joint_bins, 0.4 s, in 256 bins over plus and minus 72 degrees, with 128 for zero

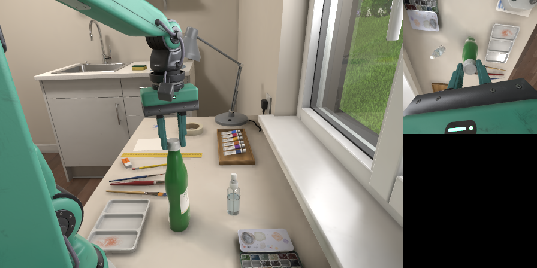R joints -10 -12 127 65 -54, 274 49 224, 0 0 -100, -90 44 0, 29. Camera -31 -376 461, 62 68 -39, 73 -69 -4

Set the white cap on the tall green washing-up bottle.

128 128 128 128 202 2
